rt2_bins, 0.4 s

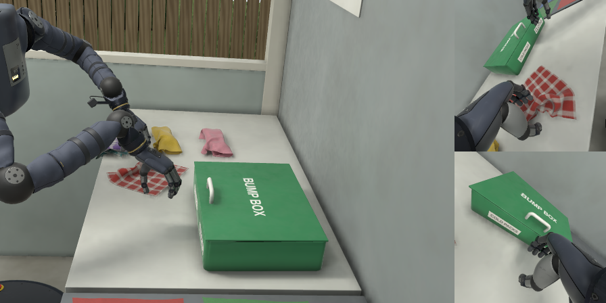R 551 -162 113, 0 0 -100, 100 4 0, 52, tips 15 13 124, 21 80 125, 4 80 125, -13 81 122, -27 83 109. L 419 177 74, 0 0 -100, -82 57 0, 53, tips 15 -13 124, 21 -80 125, 4 -81 126, -12 -81 122, -27 -83 109. Base. Camera 684 -1540 832, 3 92 -39, 100 0 8

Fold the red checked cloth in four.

0 108 186 119 129 128 104 116 128 128 128 128 128 128 128 128 128 128 128 128 128 128 128 165 143 133 128 129 136 116 128 128 128 128 128 128 128 128 128 128 128 128 128 128 128 128 128 128
